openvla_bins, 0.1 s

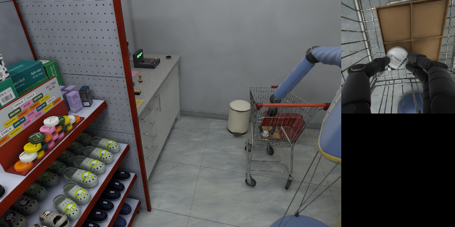R 863 165 2119, 4 76 64, 96 16 -25, 41, tips 0 -32 176, 15 32 178, -15 31 178. Base. Camera 1803, -5 -85 -53

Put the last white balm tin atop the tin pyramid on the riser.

128 116 120 128 128 128 45 128 128 128 128 128 128 128 128 128 128 128 128
